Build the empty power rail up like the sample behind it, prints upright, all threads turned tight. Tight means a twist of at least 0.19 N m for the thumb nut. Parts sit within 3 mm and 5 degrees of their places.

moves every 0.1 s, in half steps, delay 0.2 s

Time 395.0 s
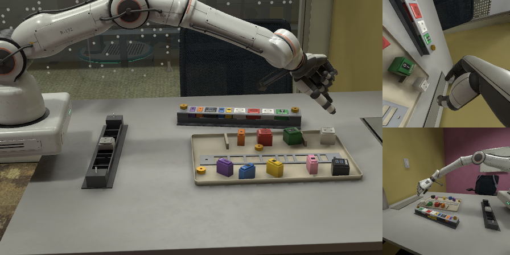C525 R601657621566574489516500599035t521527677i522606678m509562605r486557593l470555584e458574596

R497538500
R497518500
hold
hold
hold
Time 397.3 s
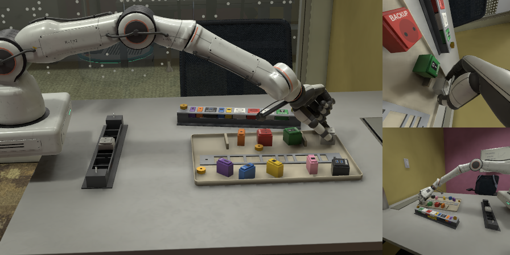C525 R601678621566574489516500599029t521531677i522602678m509562605r486557593l470555584e461586596

Rt500504500i500494500
Rt500501499i500498499
Rt501507498i501492498m500500498r500501499l500500499
Rt501514497i501486496m500499495r500500496l501500496
Rt501518496i502483496
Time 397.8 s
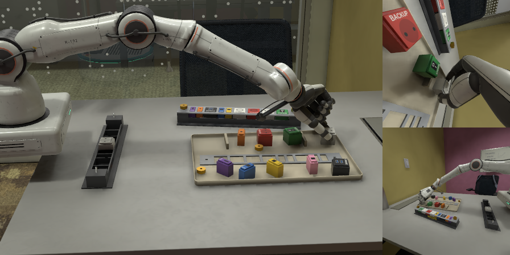C525 R601678621566574489516500599024t521534677i522597678m509562605r486557593l470555584e461586596

Rm500500495r500500496l501501496
Ri502483496m500500495r500500496l501501496
Rr500500496
Rm500500496r499501496l500501497
Rm500500496r499501496l500501497
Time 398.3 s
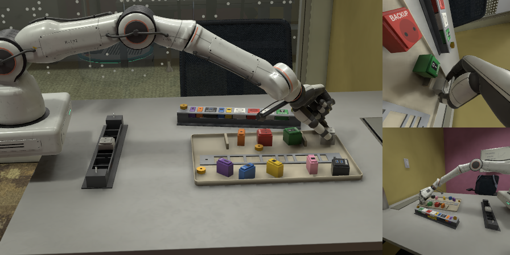C525 R601678621566574489516500599021t521536676i522596678m509561597r487557587l470556578e461586596

R497494500
R497478500m500501496r500501497l500501497
R497458500
R497438500
R493430507503500503500m500502498r499502498l500501499
